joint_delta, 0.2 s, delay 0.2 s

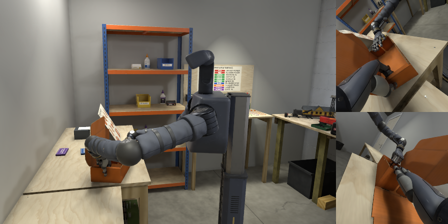R joints 26 43 -34 80 119 -63 -80, 508 -172 9, 4 54 -84, 21 81 54, 28, tips 50 106 74, 27 143 97, 4 153 102, -17 145 98, -40 123 85. L joints 74 36 -88 84 108 -55 -54, 534 76 51, 0 -2 -100, 3 100 -2, 4, tips 16 -38 123, 22 -57 123, 6 -56 123, -10 -43 58, -22 -41 53. Torso joints 717. Base. Camera 144 1227 607, 7 -98 -20, -100 -7 1

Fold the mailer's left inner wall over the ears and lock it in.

R503494489484487499504503t500497505i500500500m500500500r500500500l499494506 L443524561482578511404496t503467482i499511496m500512493r500501500l500500500 B500500500
